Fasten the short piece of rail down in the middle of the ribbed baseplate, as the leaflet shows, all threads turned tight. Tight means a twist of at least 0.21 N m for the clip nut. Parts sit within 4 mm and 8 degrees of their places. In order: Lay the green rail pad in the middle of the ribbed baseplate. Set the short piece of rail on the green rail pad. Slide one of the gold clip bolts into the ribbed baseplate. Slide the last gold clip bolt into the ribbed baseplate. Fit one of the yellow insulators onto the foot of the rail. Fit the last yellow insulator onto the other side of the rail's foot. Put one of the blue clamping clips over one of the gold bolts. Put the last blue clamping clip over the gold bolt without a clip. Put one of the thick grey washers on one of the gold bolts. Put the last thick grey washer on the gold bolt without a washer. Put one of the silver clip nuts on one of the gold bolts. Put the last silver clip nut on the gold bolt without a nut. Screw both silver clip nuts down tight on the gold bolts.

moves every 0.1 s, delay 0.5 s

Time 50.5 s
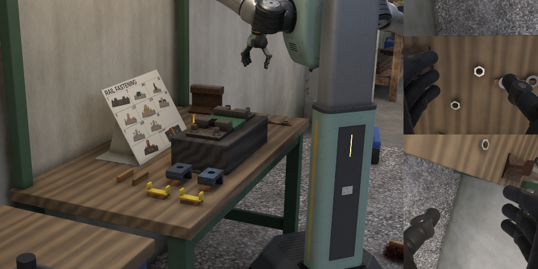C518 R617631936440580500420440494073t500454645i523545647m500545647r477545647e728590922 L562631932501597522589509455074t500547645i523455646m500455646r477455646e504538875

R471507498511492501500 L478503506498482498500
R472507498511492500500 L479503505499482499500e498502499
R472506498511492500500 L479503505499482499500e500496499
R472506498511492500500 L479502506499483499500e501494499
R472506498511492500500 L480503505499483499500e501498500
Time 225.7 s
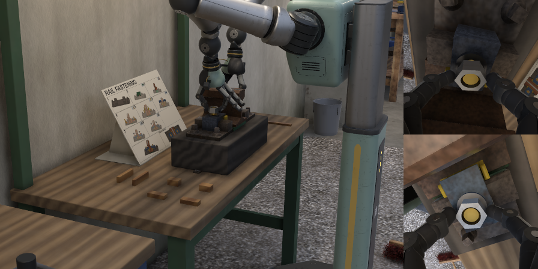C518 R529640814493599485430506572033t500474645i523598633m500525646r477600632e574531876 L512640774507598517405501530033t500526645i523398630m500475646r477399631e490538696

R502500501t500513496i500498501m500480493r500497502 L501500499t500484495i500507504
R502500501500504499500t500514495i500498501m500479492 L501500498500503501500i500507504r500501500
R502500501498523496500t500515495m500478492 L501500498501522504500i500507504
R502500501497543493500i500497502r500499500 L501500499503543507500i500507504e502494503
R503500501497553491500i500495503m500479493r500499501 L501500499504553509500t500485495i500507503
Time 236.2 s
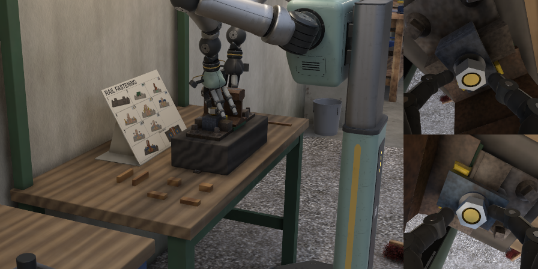C518 R529641814493598484472513595039t500471644i523596635m500528646r477596635e574534877 L512641774507598517430493571040t500530645i523402633m500472646r477400631e490537697

R501499500496555491500t500516494m500476492r500494505 L501500499504554509500t500483494m500524491r500506505
R501499499497554491500t500515495i500494505r500494505 L500499499504554509500t500485495i500506505m500521492r500506505e502493502
R501499499497554491500t500515495i500494505m500479493r500494505 L500499500504555509500i500506505m500520493r500506505
R501498499497554492500i500493505m500480493r500493505 L501499500505554509500t500486496i500507505m500519494r500507505
R501499499496555492500t500513496i500493505m500481494r500493504e500507503 L501499501505555510500t500487496i500507505m500518494r500507504e503492503
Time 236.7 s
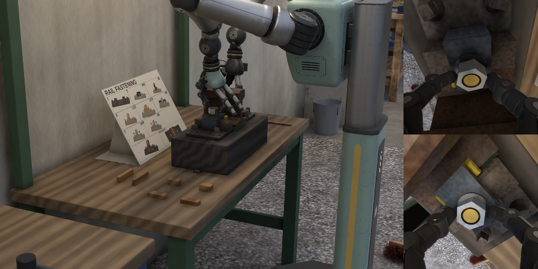C518 R529641814493599484477514596030t500475645i523602630m500523645r477601630e574535877 L512641774507598517434491575029t500525644i523398630m500478646r477399630e490536697

R501499499496555491500t500512496i500493504m500481494r500493504 L501499501505555510500m500517495r500507504
R501498499496555491500t500511497i500493504m500482495r500493504 L501499501505554509500t500488496i500505503m500516495r500507504
R501499499496554491500t500510497m500483495r500493504 L501499501505554509500t500489496i500503502m500516495r500507504e503493503
R501499499496555491500t500505499i500499501m500492498r500498501 L501499501505555509500t500495499i500501500m500508498r500502501
R501499499496554491500t500500499i500504498m500500499r500503498e500506502 L501499501504554509500t500501500i500498499m500501500r500496498
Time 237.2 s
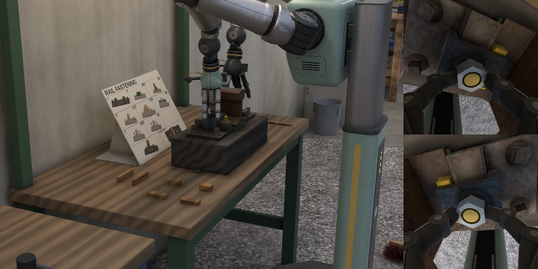C518 R529641814493599485573515567027t500477644i523592638m500522645r477592638e574539879 L512641773507598517531482593027t500524644i523408638m500479645r477408637e492532699

R501499499498530495500t500499500m500501500r500505497 L501499501503530505500m500500499r500495497
R501500500501487502500 L501499500500487498500t500501500i500498499m500500499
R501500499503456508500t500499500m500501500 L502500499497456492500t500501500e497506498
R501499499504446509500t500499500 L502500499496447490500t500502500m500500499
R502499500504446509500t500497500m500503499e499492496 L501499499496447491500t500504500m500498500
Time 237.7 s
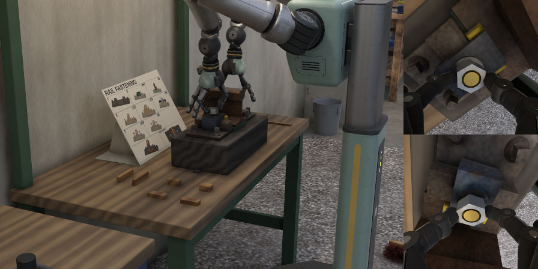C518 R529640814493599484592500462028t500477644i523586641m500523646r477584642e574543881 L511641774507598517599491510028t500524645i523413641m500478646r477415642e493528700

R502500500504445509500t500497500 L501499499496445491500
R501499500503445509500t500497500 L502500499496444491500t500503500e497508498
R501499500503446509500t500499500 L502500500496445491500t500501500
R501499501504445509500t500498500i500507495m500500501r500507495e499491496 L501499500496445491500i500496497r500495497
R501499500504445509500i500509493r500510494 L501499500496445491500m500499501r500491494
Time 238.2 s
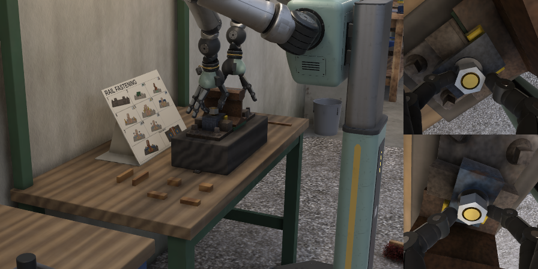C518 R529641814493599485596511526035t500474644i523589640m500527646r477588640e574540880 L511641774507598518572483568035t500527645i523411640m500474645r477412639e492531699

R500500499504445509500i500509493m500500501r500510493 L501499499496445491500i500489492r500491494e498506500
R500500499503446509500i500508493r500508494 L501499500496447491500r500493495
R501499500503445509500t500503500i500506495m500497500r500505496e500491496 L501499500496446490500t500497500i500488490m500502500r500493494
R501499500503445509500t500504500m500495500 L501500500496445490500t500495500m500505500
R501499500503459507500 L501500499497458493500
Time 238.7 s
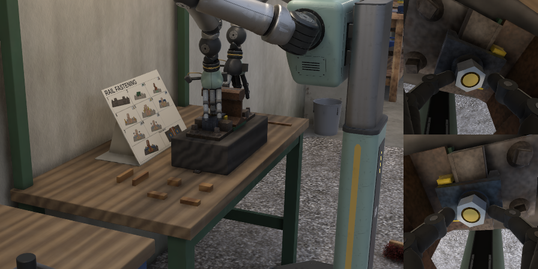C518 R529641814493599485524516596039t500471644i523594637m500528646r477593636e574536878 L512641774506598517474485595038t500529645i523411640m500473646r477408637e491535697

R501499499501480503500t500500501m500499500 L501499499499480497500t500498500r500499499
Rt500506499i500498502m500490497r500499501 Lt500494498i500498498m500510497r500502502
Rt500512496i500494505m500481493r500495504 Lt500487496i500501501m500519493r500505504
Rt500516495m500476491r500494505 Lt500484494i500504504m500523491r500506505
Rt500515495i500494505r500494505 Lt500485495i500506504m500521492r500506505
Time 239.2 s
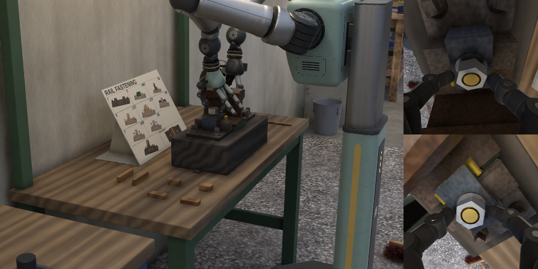C518 R529641814493599484438508578034t500473644i523602629m500525647r477601630e574532876 L512641774507598517408500540033t500527645i523401633m500475646r477399630e489539696

R502499500t500516495i500494505m500476491r500494505 Lt500486496i500506505m500518494r500506505
R503499500t500513496i500494505m500480493r500494505 Lt500492498i500507504m500511497r500507505
Rt500508498i500493505m500487497r500493505 Lt500493499i500507504m500508498r500507504
Rt500509498m500485496 Li500507504r500507504
Rt500510497m500483495 Li500507504r500507504
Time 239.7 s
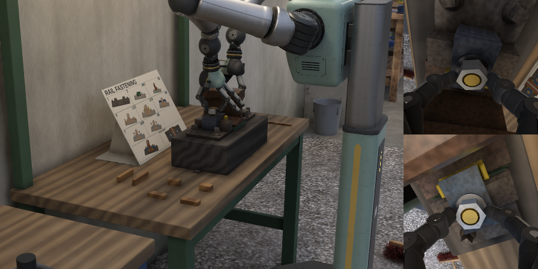C518 R529641814493598484430507571030t500475644i523597634m500523646r477598633e574532876 L512641774507598517405501530029t500525644i523404635m500478646r477402633e489539696

Rt500512496i500498501m500480493r500497502 Lt500493498i500507504m500508498r500507504
Rt500513495i500498501m500478492r500497502 Lt500494498m500507498r500506503
Rt500513496i500497501m500479493 L501500500i500502501r500505503
R503500501500504500500i500497502m500480493r500499500 L501501500500503501500m500506498r500502501e500498503
R503500501499523497500t500512496i500496502 L502501500501522504500i500498499r500499500e501495504
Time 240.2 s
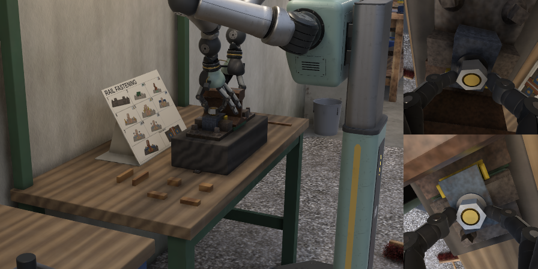C518 R529640814493598484430507571031t500475645i523589640m500523646r477589640e574532876 L512641774507598518405501531030t500525645i523414641m500478646r477412640e489539696

R503500500497543493500i500495502r500499500 L502500500503543507500t500495499m500507498
R503500500496553491500i500498501r500496502e499508502 L501500499504553509500t500494499i500499499m500508498r500499500
R503500500496555490500i500497501r500495503 L501499499504554510500t500493498i500501500m500510497r500502501
R504500499496555490500i500496502r500495502 L501499499504554510500t500492498i500502501m500512497r500503501e503491505
R504500498496555491500t500513496i500497501 L501499500504555509500t500491497i500503501m500512496
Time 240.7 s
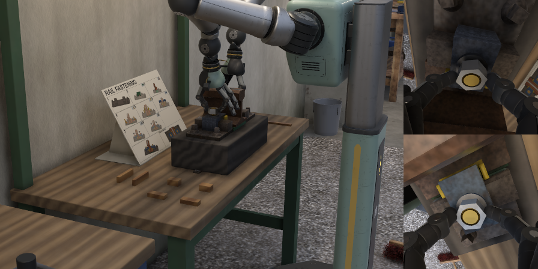C518 R529641814492598484435507576030t500476644i523586642m500523646r477586642e574533877 L512641774507598517407500536029t500525645i523420644m500477646r477419644e490538697

R504500498496554491500i500497501r500498501e500508504 L501499500504554509500t500490497m500513496r500503501
R503500497495554491500r500497501e500508503 L501499500505554509500t500489497m500514496
R502500497495555491500 L501499500505555510500t500490497
R501499498496555491500 L501499501505553509500m500513496e503492504
R501499499496555491500t500511496m500483495 L501499501505554509500
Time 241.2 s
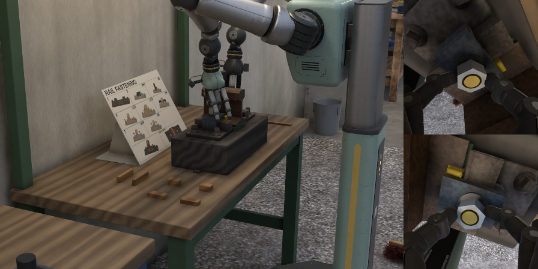C518 R529641815493599485529516594030t500475644i523580644m500523646r477581644e575537879 L512641773507598517480485597027t500524645i523420644m500479645r477420644e491534698

R501499500496555491500t500508498m500488497e500507502 L501499501505555509500t500494498m500510498
R501499500496555491500t500503499m500496499 L501499501504555509500t500498499m500503499
R501500499497547492500t500499500m500500499 L501499500504547508500t500501500m500501500
R502500500500509498500m500501499 L501499500501510502500m500500499
R502500500502468505500t500499500m500501500e499494498 L501500499498469495500t500501500m500500499e498504499
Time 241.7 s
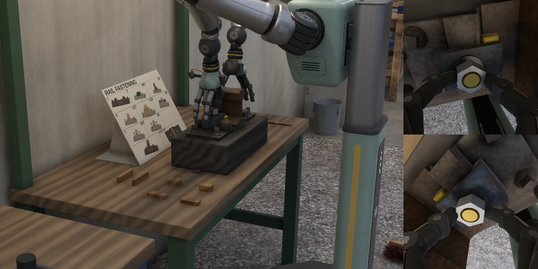C518 R530641814493599485597510522027t500476644i523577645m500521645r477577645e575541880 L511641773507598517574483565027t500524645i523422645m500478646r477422645e493530699

R501499499503449509500t500499500m500501500 L501500499496449491500t500502500m500500499
R501499499504446509500t500497500m500503500 L502499499496446491500t500504500m500498500
R501500500504446509500m500503500 L502499499496446491500t500504500m500498500e497508497
R501499500503446509500t500498500e500492496 L502500499496446491500
R501499500503446509500 L501499500496446491500t500501500
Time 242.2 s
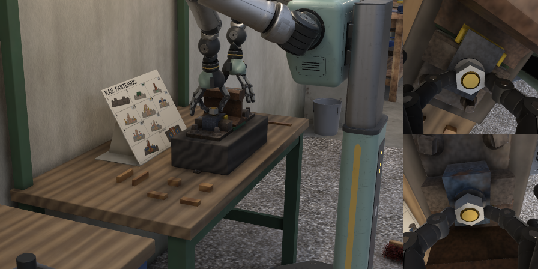C518 R530641814494599484595501467030t500474645i523577645m500522645r477577645e575542881 L511641774507598517598490515030t500525645i523422645m500476646r477422645e493529700

R501499500503446509500i500508496r500509496 L501499500496446491500t500501500i500490495r500490495e497507498
R500499499503445509500i500514492m500501500r500517491 L501499500496445491500i500486492m500499501r500483491
R501499500504446509500i500514492r500516491e499492496 L501500500496446491500i500483490r500484490
R501499500504446510500i500513491r500513491 L501500499496446491500i500485490r500487491
R501499500503445510500t500501500i500514490m500500501r500512491 L501499499496445491500t500499500i500487491m500501500r500491492e498506499
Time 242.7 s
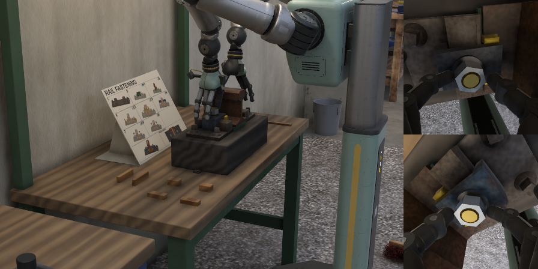C518 R530641814493599484569516570037t500471645i523577645m500526646r477577645e575538879 L512641774507598517527481594037t500529645i523422645m500473646r477422645e491533698

R501500499503445509500t500505500i500511492m500496501 L501498500496445491500t500495500m500505500
R501500500503453508500e498492495 L501499500497453492500
R501499500501492501500m500496500 L501500499499492498500r500494495
R501499499498532495500t500503499i500500501m500494498 L501500499502532505500t500497499i500501501m500506498r500495496e501496502
R501499500497552492500t500509497i500495504m500485495r500497503 L501500500504551509500t500491497i500504503m500514495r500499499
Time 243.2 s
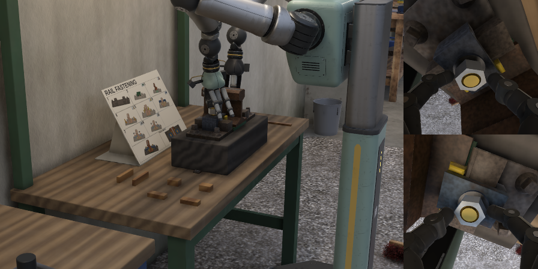C518 R529641814493599484482514597038t500471645i523593636m500527646r477595635e575535878 L512641774507598517438491578039t500529645i523403634m500472647r477405636e490537697

R501499500496554491500t500513496i500494505m500478492r500493506 L501499500504554510500t500486495i500506505m500521492r500504503e502492503
R501499499496555491500i500491507m500481493r500492506 L501499500504555510500i500506505m500519493r500507506
R502499499497554491500t500513496i500495504r500493506 L501498500504554509500t500486496i500506505m500519494r500506505
R502499499497554491500t500511497i500497502m500483495r500494505e499506502 L501498500505554509500i500506505r500506505e503492502
R501499499496554491500t500510497i500499501m500485495r500493504 L501499500505554509500t500487496i500507505m500518494r500506504
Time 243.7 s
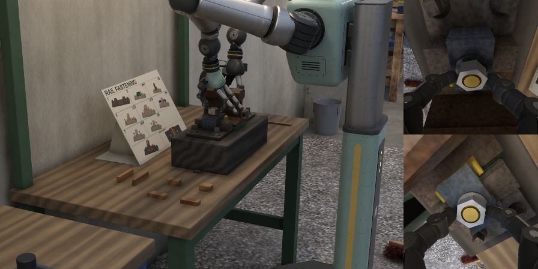C518 R529641814493598484467512594030t500475645i523603629m500523646r477603629e575535878 L512641773507598517426494567029t500525645i523398630m500478646r477399631e490537697

R501499499496554491500m500486496 L501499501505554510500t500488496i500506504m500517494
R501499499496555491500t500508498i500498501m500487496r500497502e500507502 L501499501505555510500t500489496m500516495r500503502e503493503
R501499499497555491500i500499501m500488496 L501499501505555509500t500490497i500504502m500515496r500505503
R501499499497554492500t500506499m500491498r500503498 L501499501504554509500t500492498m500511497r500504502
R501499500496555491500t500502499i500501499m500497499r500501499e501507503 L501499500504555509500t500498499i500499500m500504499r500501500e503493504
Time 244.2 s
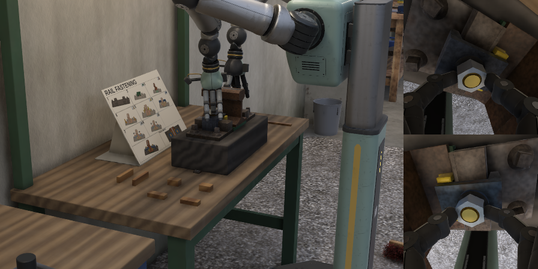C518 R529641814493599485572515567028t500476644i523590639m500521646r477592638e574539879 L512641773507598517531482593027t500524645i523408638m500479645r477408638e491533698

R502499500496547492500t500499500m500501500r500499500 L501499500504546508500t500501500m500500499r500497498
R502499500499510498500r500501500 L502499500501509502500i500498499
R501500500503468505500t500499500m500501500 L502499500498469494500t500501500m500500499
R501500500504449509500m500501500e498492496 L501499499497450491500t500502500e497507496
R501499499503446509500t500497500i500502499m500504500r500504497 L501500498496446491500t500504500m500498500
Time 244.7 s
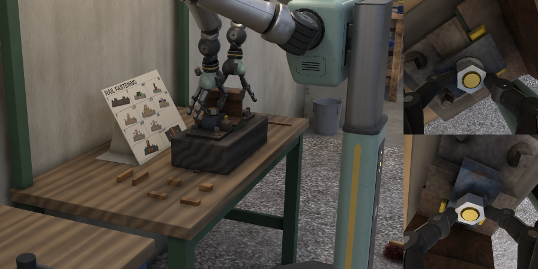C518 R529641814493599485598504481028t500476645i523589640m500522646r477586642e575543881 L511641774507598517595488529027t500524644i523414641m500478646r477414642e493529700

R501499499503445509500t500496500m500504500r500502499 L502500499496445491500
R501499500504446509500m500504500r500502499e499493497 L501499500496446491500t500503500e497508498
R501499500504446509500m500502500 L501499500496446491500t500501500
R501500500503446509500t500500499i500505496r500507495 L501499499496446491500i500497498r500497498
R501499499503445509500t500501500i500508494e500492497 L501500499496445491500i500492494m500499500r500492494e497507498
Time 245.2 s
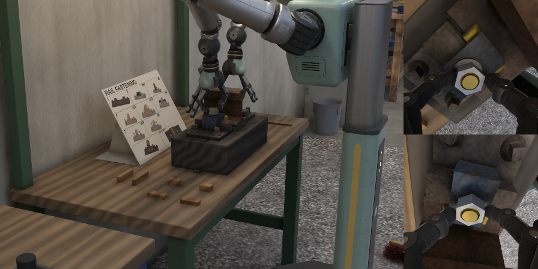C518 R530641814493599484598509517034t500473645i523590639m500525647r477585642e575541880 L511641774507598517578484561034t500527645i523411640m500475645r477411640e492531699

R501499500504446509500t500501500i500508493r500512491 L501500500496446491500t500501500i500491493m500499501r500490492
R501499500504446509500t500500501i500507494r500509493 L501499500496446491500i500491493r500491493
R501500500503446509500t500501500i500504496m500498500r500510492e499493496 L501499500496446491500t500499500i500492493m500500501r500492494e498507499
R501500499503445509500t500504500m500495500 L501499500496445491500t500496500m500504500
R501499499503450509500t500505500 L501499500497450491500m500505500
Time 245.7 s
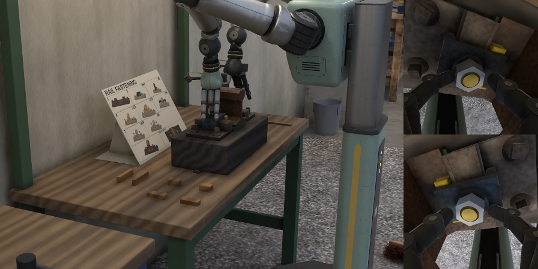C518 R529641814493598484543517589040t500470644i523593637m500528646r477590640e575537879 L512641773507598517495483598037t500529645i523410639m500474646r477410639e491535697

R501499500502468506500m500496500 L501499499498468494500t500496500e499503499
Rt500503499i500504497m500494498r500501499 Lt500499500m500503499r500501501
Rt500508497i500501499m500485495r500498502 Lt500493498i500503503m500512496r500503502
Rt500514495i500497502m500476491r500495504 Lt500486496i500505504m500520493r500506505
R501499499t500515495i500493505r500492506 Lt500484495i500506505m500523492r500506505
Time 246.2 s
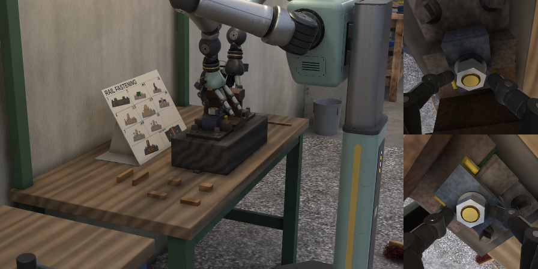C518 R529641814493598484437508578034t500473645i523598633m500525647r477601631e574533877 L512641774507598517408500539034t500527645i523398630m500475646r477397629e489539696

Rt500513496i500494505m500480493r500493506 Lt500483495i500506505m500523492r500506505
Rt500508498i500493505m500488497r500493505 Li500506505r500506505
R501499498t500506499i500493504m500490498r500493504 Lt500484495i500507505m500522492r500507505
Ri500494504r500493504 Lt500486495i500507504m500521492r500507505
R501499499i500493504r500494504 Lt500491497i500507504m500513496
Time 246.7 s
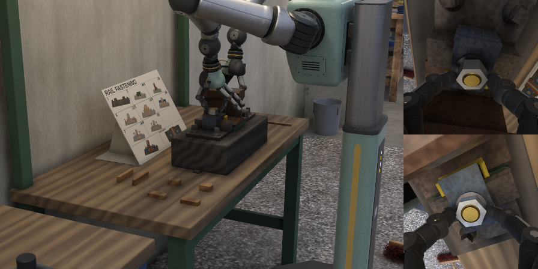C518 R529641814493598484430506572030t500475644i523596634m500522646r477596634e574533877 L512641774507598517405502530030t500526644i523402633m500478646r477402633e490539696

R501499499i500493504m500490497r500493504 Lt500495499i500507504m500507498r500505503
Rt500505498 Li500507504r500503502
Rt500505499i500496502m500491498r500498501 L501500500i500507504
R500501499t500504499i500497501r500499500 L501501500t500493498i500506503m500508498r500502501
R500501499499512498500m500492498r500499500 L501501499501512502500r500501500
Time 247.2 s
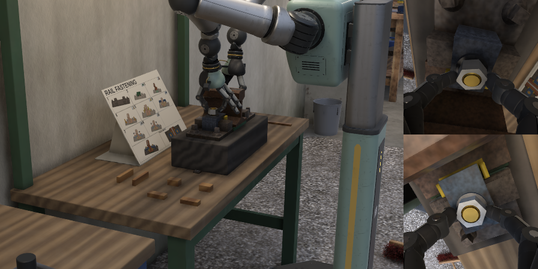C518 R529641814492598484430506572031t500475645i523588640m500523646r477587641e574533877 L512641774507598517405502531029t500525644i523411639m500478646r477410639e490539696

R501501499498533494500t500505499m500491498e499505502 L501501499502534506500
R501500499497549491500t500506498i500499500m500490497r500498501 L501500499503549509500t500492498i500502501m500510497r500502501
R501499499496554491500m500489496r500498501 L501499500504554509500t500492498m500511497r500504502e502493503
R502499500496555491500t500507498i500499501m500487496 L501499500504554509500t500492498m500512497
R502499499497554491500t500508498r500498501e500506504 L501499500505554510500t500490497m500514496
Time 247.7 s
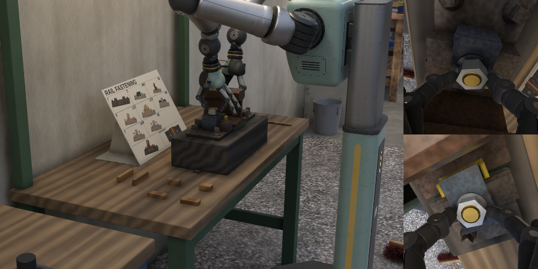C518 R529641814492598484432506573030t500475645i523580644m500523646r477581644e574533877 L512641774507598517406501533030t500525645i523420644m500477646r477415642e489539696

R501499499497555491500t500509497i500499501m500486496 L501499500505555510500r500503501
R501499498496555491500 L500499500505555509500e503492504
R501499499496555491500 L500500501504554509500t500491497m500513496r500503501
R501499499496554492500t500508498m500487496e500506502 L501500501505554509500
R501499499496554492500t500507498 L501499500505554509500t500492498m500512497
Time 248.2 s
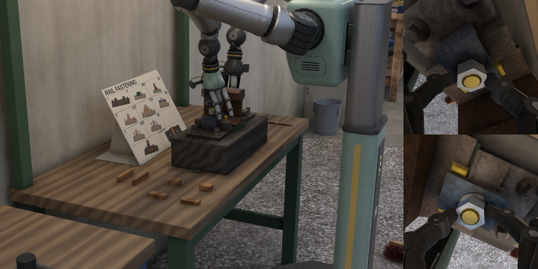C518 R529641814493599484518517597028t500476644i523579644m500522646r477579645e574537878 L512642774507598517469486594027t500524644i523422645m500479646r477418644e491535698

R501499498496554491500 L501499500505554509500e503493503
R500499499496555491500t500503499m500494498 L501499500505555509500t500496499m500507498
R501499499497554491500t500501500m500501500 L501499500504554509500t500501500m500501500
R501499499498530495500t500499500 L501499500503530505500m500500499
R501500500501487502500m500501500e499496498 L501500500499487498500t500501500m500500499e499501500
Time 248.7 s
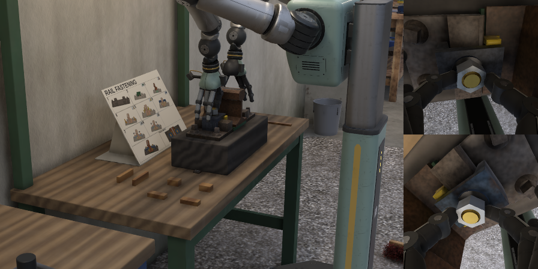C518 R529641814493599484597511522028t500477644i523578645m500522646r477578645e574541880 L511642773507598517574483565027t500524644i523422645m500478646r477422645e492531699

R501500500503456507500t500499500 L502500499497456493500t500501500m500500499
R501499499504446509500t500499500m500501500 L502499499496447491500t500502500m500499500
R501499499504445509500t500496500m500503500e499492497 L501499499496445490500t500504500m500498500e497508497
R501499500504446509500m500503500 L501500499496446491500t500504500
R501499501503447509500 L502500499496446491500
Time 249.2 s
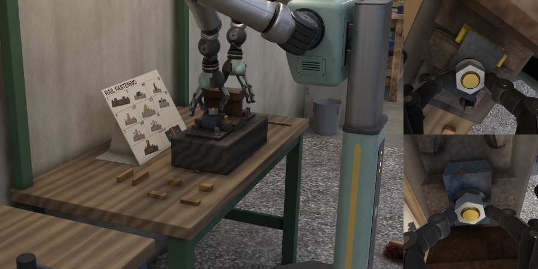C518 R529641814493598484594501467031t500475644i523578645m500524646r477578645e574544881 L511642774507598517598490515030t500525644i523422645m500476646r477422645e493529700

R501499500503445509500e500492497 L501499500496445491500i500498499r500498499e497508498
R501500500504445509500i500511494r500511494 L500499500496445491500i500488493m500499500r500488494
R501499499504445509500i500514492r500514492 L501499500496446491500i500484491r500486492
R501500499503445509500i500514492r500517490e500493497 L501500499496445491500i500484490r500486492e498507499
R501499499503445509500i500513491r500513491 L501500499496445491500i500486490r500487491
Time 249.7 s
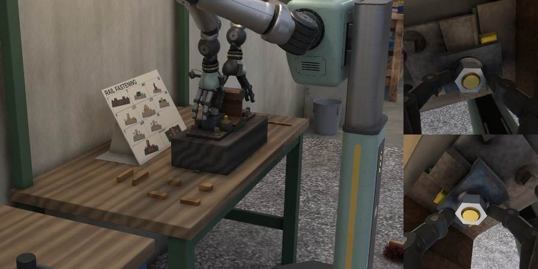C518 R529641814493599485583514554038t500472645i523578645m500527646r477578645e574540879 L512642774507598517546481587037t500528645i523422645m500473646r477422645e491534698

R501499500504445509500t500503500i500512490m500497500r500512491 L501499500496445491500t500497501i500489492m500502501r500488491
R501499500503447509500t500504500m500495500e499493496 L501499500496447491500t500496501m500504501e498506500
Ri500506495 Lt500496500
R501499500499514498500t500501500m500498500 L501499500501514502500t500498499m500503499
R501500500497544493500t500505499i500499501m500491497r500499501 L502499500503544507500t500493498i500502502m500510497r500501501
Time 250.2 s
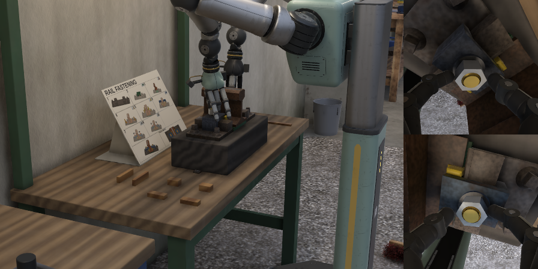C518 R529641814493599484492515599039t500471645i523592638m500528646r477593637e574535877 L512642774507598517446489583039t500529645i523406636m500473646r477407637e490537697

R501500499497554491500t500509498i500494505m500484495r500495504 L501499499504554509500t500488496i500505504m500517494r500505504e502493503
R501499499497554491500t500513496i500494505m500479493r500492506 L501499499504554509500t500485495i500507506m500521492r500508506
R501499499496555491500t500514496i500494505m500479493e500507503 L501499499504555510500i500506505m500519493r500507506
R501499499496554491500i500494505r500494505 L501499500505554510500t500487496i500506505m500518494r500506505
R502499499497555491500t500512496i500493505m500482494r500493504 L501499500505555509500i500506505m500516495r500507505e503492503
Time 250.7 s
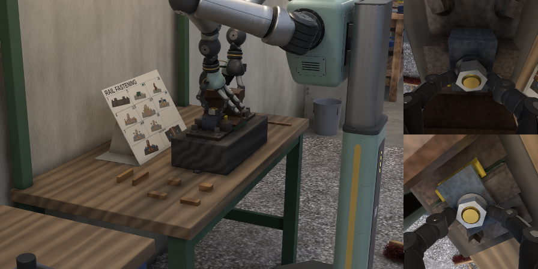C518 R529641814493598484458512590033t500474645i523603629m500525647r477603629e574535877 L512642774507598517420495560031t500526645i523397629m500477646r477398630e490538697

R501499499497555491500t500510497i500493505m500484495r500493504 L500499500505555509500t500488496i500507505
R501499498496554491500t500508497i500493504m500486495r500493504e500507502 L501499501505554509500m500515495
R501499499496554492500t500507498i500493504m500487496r500493504 L501499501505554509500m500515496r500504503
R501499499497555491500t500506498i500493504m500488496r500493504 L501499501505555509500t500489497i500503502r500505503e503492504
R501499499496554491500t500503499i500499501m500494498r500498501 L501499501505554509500t500495498i500501500m500508498r500502501
